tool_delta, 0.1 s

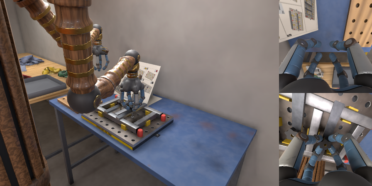R -35 493 952, 0 100 0, 37 0 -93, 32, tips 0 -26 178, 25 1 179, 0 25 178, -26 0 178. L -308 397 1414, 0 100 0, 5 0 -100, 42, tips 0 31 179, 31 0 179, 0 -30 179, -31 0 179. Base. Camera 1454, 0 39 92, 100 -1 0

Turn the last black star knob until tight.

R499500499500500543499t500499500i500500500m500501500r499501500 L500500500500500500501t500500500i500500500m500500500r500500500 B500500500
